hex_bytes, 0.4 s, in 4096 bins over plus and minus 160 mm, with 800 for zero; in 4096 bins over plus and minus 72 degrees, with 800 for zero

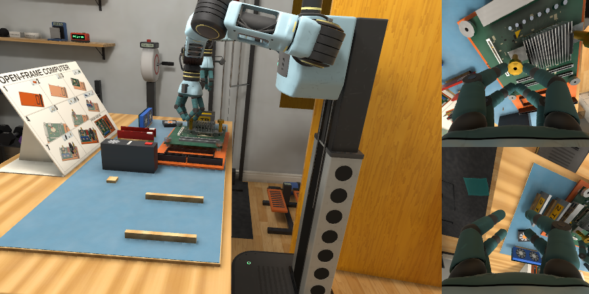R -61 228 1355, 0 100 -1, 31 -1 -95, 30, tips 19 -23 131, 19 23 131, -19 23 131, -19 -23 131. L -101 296 1084, -4 100 -7, 89 0 -45, 19, tips 19 17 130, 19 -18 131, -19 -6 127, -19 7 127. Base. Camera 396, 2 35 94, 100 -6 0

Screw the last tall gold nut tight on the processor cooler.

800800800800800800BA58008008008008008008008008008008008008577557FA87E804DA5F5D800800800800800800800800800800800800800800800
